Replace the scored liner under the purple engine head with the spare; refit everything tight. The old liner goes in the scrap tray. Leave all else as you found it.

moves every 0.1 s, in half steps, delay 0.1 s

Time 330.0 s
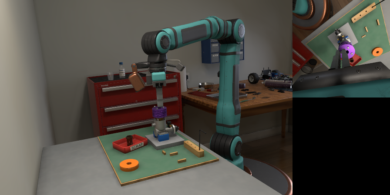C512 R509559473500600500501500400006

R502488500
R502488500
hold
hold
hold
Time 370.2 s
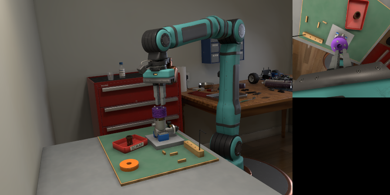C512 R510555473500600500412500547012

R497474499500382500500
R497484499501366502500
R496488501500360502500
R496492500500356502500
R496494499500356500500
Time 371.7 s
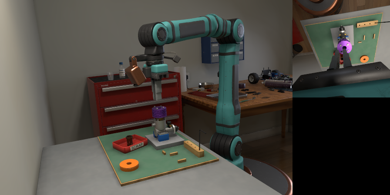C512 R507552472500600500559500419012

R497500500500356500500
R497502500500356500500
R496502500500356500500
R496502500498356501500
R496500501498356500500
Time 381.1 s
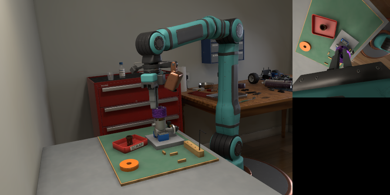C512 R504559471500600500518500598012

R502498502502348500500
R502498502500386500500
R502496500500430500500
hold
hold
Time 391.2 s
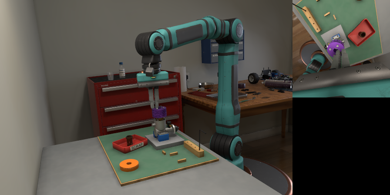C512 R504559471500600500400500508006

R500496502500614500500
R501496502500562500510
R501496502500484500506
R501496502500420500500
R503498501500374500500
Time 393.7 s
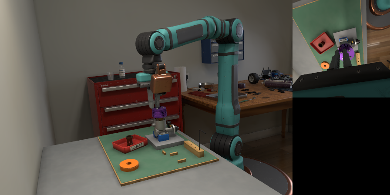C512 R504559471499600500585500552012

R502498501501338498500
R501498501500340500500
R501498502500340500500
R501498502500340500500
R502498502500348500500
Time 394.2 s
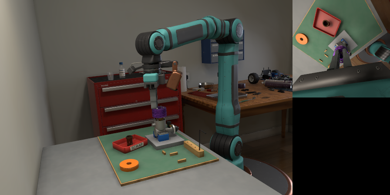C512 R504559471500600500498500600012

R502498502500386500500
R502498502500430500500
hold
hold
hold
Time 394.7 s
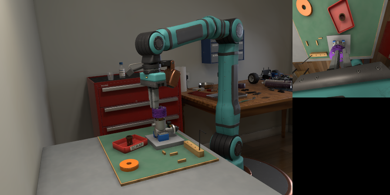C512 R504559471500600500450500586012

hold
hold
R502498501500548500489
R502498501500594500500
R502496501500634500500
R502496501500650500500
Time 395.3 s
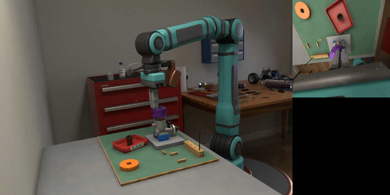C512 R504559471500600500472500596006

R502496500500656500500
R502496500500660500500
R502496500498660500500
R503496501498662501500
R503496500498660501500
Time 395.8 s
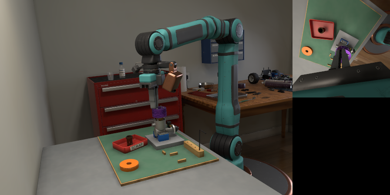C512 R504559471500600501567499574006

R503496500499660501500
R502496501499660502500
R502496501499660502500
R500496500498662502500
R500496500498662500500
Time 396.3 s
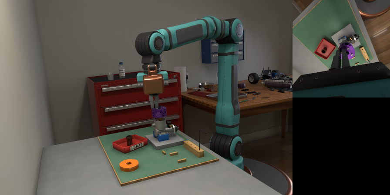C512 R504559471500600500598500480006

R500496500498662501500
R500496500500660500500
R500496500500660500500
R500496500500660500500
R500496500499660502500
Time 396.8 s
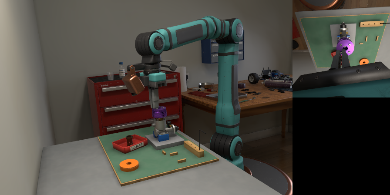C512 R504559471501600500532500405006

R500496500500660502500
R500496500500660502500
R500496500500662500500
R500496500500662500500
R501496502500662500500
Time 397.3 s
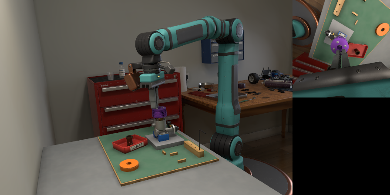C512 R504559471500600500435500424006

R501496501500660500500
R502496501500660500500
R501496503500660500500
R502496502500654500500
R500496502500616500500
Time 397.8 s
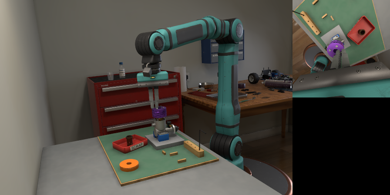C512 R504559471500600500402500518006

hold
hold
hold
hold
hold
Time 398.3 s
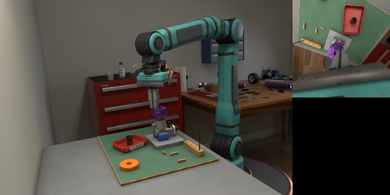C512 R504559471500600500417500555006

R501496502500500500510
R501496502500500500506
hold
hold
R503494501
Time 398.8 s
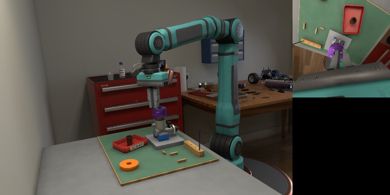C512 R504559471500600500417500555012

R504478499500496500500
R507458496500484500500
R518454483500452500500
R530460469500418500513
R543480458500388500500
R548494451500372500500
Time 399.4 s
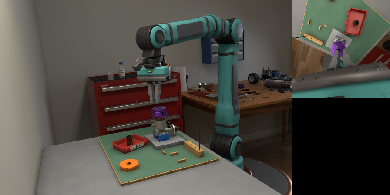C512 R506553468500600500406500533025

R550502447500364500500
R550506447498360500500
R551508446498358500500
R550508447498358499500
R551508447500358500500
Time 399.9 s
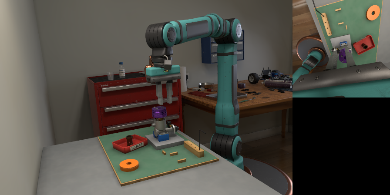C512 R515554458500600500415500448025

R551508448500360500500
R550508448500360500500
R552508448498360501500
R550508448498358501500
R551510447498358500500
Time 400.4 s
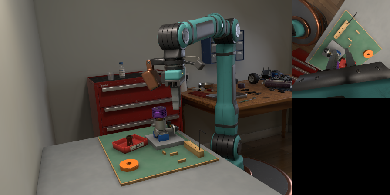C512 R525556448500600501489501401025

R551510447500358498500
R550510448500360498500
R549508448501362498500
R549508450498366499500
R543506457498384499500
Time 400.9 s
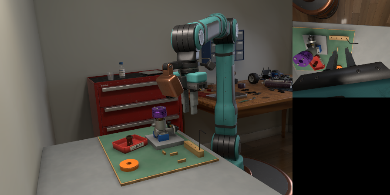C512 R534558438500600501572501431025

R533504468499410498500
R521502481500442500500
hold
hold
hold
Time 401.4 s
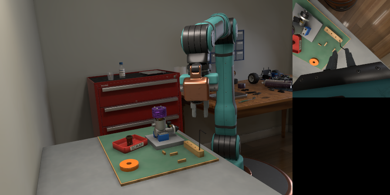C512 R539559432500600501596500473025

hold
hold
R501502502502482499500
R501508502506460498500
R500518502510428498500
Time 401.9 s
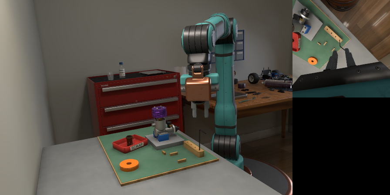C512 R539560432500600501598500481025

R498530502514406497500
R498558502514412499500
R498586502510430500500
R500594502506456501500
R501582504504474501500
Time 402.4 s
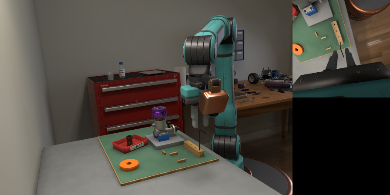C512 R538571432498600508595499530025

R501554504
R501528503500494500476
hold
hold
hold
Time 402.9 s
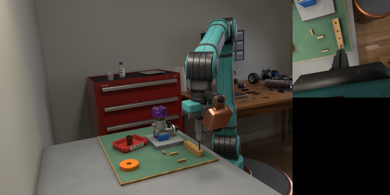C512 R538578432498600509594499535003

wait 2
R502478501
R499456502500496500500
R489432517498474499500
R475418538496446499500
R458412561496414498500
R446410578495392497500
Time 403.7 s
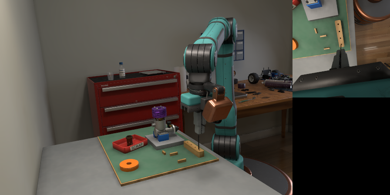C512 R536569434497600508587499549003

R439412587497380498500
R439412592495374496500
R438414594497372497500
R440414594499372494500
R438416595500370496500
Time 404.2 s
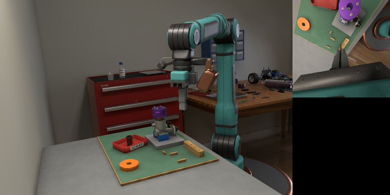C512 R525553450496600501528500596003

R440420594501372494500
R447436586502386496500
R456454571503406496500
R471474548502436499500
R484486526
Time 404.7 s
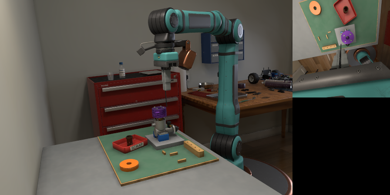C512 R515541466500600499455500590003

hold
R499496506500494500500
hold
R501498503
hold
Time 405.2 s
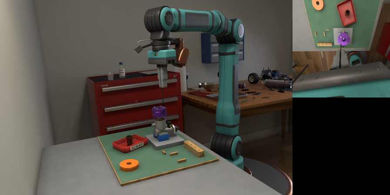C512 R513540468500600500446500584003

hold
R502504501
R500514500
R500520500
R500520500
R500514500500504500500
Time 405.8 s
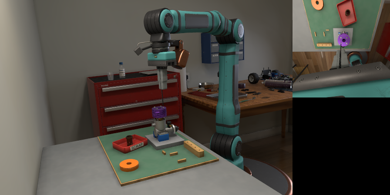C512 R513542468500600500446500584003

R500508500500510500500
R500502500500514500500
R501502498500518500500
R504502498500520500500
R505502498500520500500
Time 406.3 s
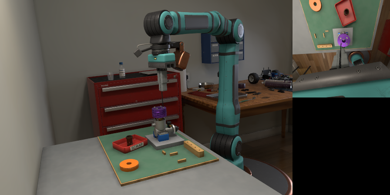C512 R513543468500600500453500588003

R506502501500520500500
R505502503498520499500
R503502504498520499500
R500502504500520500500
R498502504501520498500
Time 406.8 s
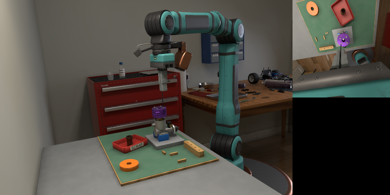C512 R513543468500600499465500594003

R497502501501520498500
R499504502500520500500
R502504501502518501500
R502506499501530502500
R502506499502548501500
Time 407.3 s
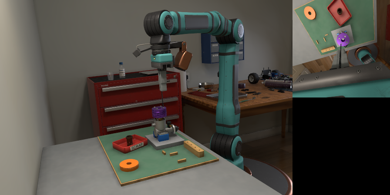C512 R513543467500600500477500597003

R502506499500564500500
R500506498500574500500
R500506498500578500500
R500506498500578500500
R500506500500572500500
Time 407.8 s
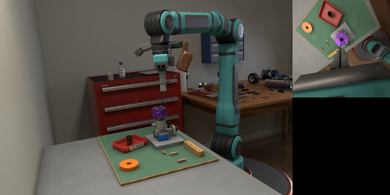C512 R513543467500600500521500598003

R500506500500564500500
R500506500500558500500
R500506500500554500500
R501506502500550500500
R501506502500548500500
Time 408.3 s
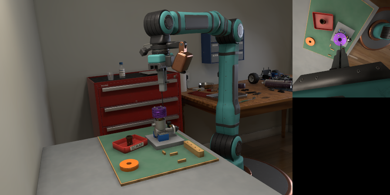C512 R513543466500600500556500583003

R501506502500548500500
R501506502502548499500
R498506501502548499500
R499506501503548500500
R500506503501538501500
